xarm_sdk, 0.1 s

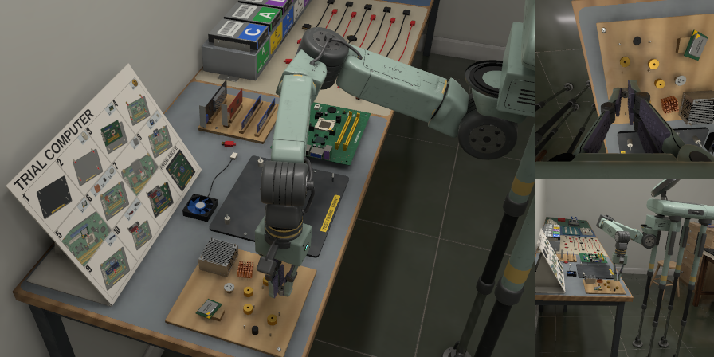R 523 405 56, 0 0 -100, 100 -8 0, 10. Base. Camera 302 1089 936, 26 -71 -65, -94 -33 -1
arm.set_servo_cartesian([523.4, 405.0, 56.4, 179.7, -0.3, 85.6])
arm.set_gripper_position(69)
base.move(0.0, 0.0, 0.0)

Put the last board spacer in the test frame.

arm.set_servo_cartesian([524.4, 366.1, 63.4, 179.9, -0.2, 85.6])
arm.set_gripper_position(52)
base.move(-0.1, 0.2, 0.0)
